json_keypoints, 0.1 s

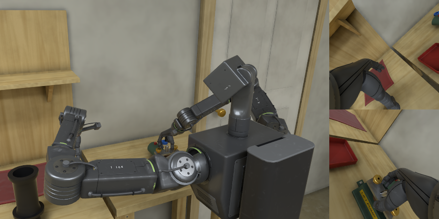R 518 -59 104, 0 0 -100, 96 28 0, 44, tips 13 11 105, 20 67 106, 5 68 105, -8 34 56, -18 33 50. L 488 371 212, 0 0 -100, -100 10 0, 81, tips 13 11 103, 20 -89 104, 5 -90 105, -8 -34 56, -18 -33 50. Base. Camera -557 687 777, 78 -53 -35, -55 -83 3
{"right": {"points": [517.7, -59.2, 223.5, 487.0, -67.6, 103.5, 548.4, -49.7, 103.6], "thumb": [12.8, 10.7, 104.6], "index": [20.0, 67.0, 105.6], "middle": [5.3, 67.7, 105.3], "ring": [-8.2, 33.7, 55.5], "little": [-18.2, 33.0, 50.4]}, "left": {"points": [488.7, 370.8, 332.0, 438.3, 375.8, 212.1, 538.4, 366.1, 211.9], "thumb": [12.7, 10.6, 103.2], "index": [19.7, -89.0, 104.3], "middle": [5.5, -89.5, 105.2], "ring": [-8.3, -33.6, 56.1], "little": [-17.9, -33.0, 50.3]}, "base": [0.0, 0.0, 0.000]}

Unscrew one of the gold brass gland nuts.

{"right": {"points": [509.8, -32.9, 223.9, 478.7, -41.6, 104.0, 540.4, -23.6, 103.9], "index": [20.1, 67.8, 105.6], "middle": [5.3, 67.9, 105.3], "ring": [-8.5, 33.8, 56.0], "little": [-18.1, 33.0, 50.4]}, "left": {"points": [488.3, 372.7, 331.5, 437.9, 377.5, 211.6, 538.1, 367.8, 211.4], "thumb": [12.6, 10.4, 103.3], "index": [19.7, -89.1, 104.2], "middle": [5.5, -89.6, 105.3], "ring": [-8.3, -33.7, 55.9], "little": [-17.7, -32.8, 49.6]}, "base": [0.0, 0.0, -0.001]}
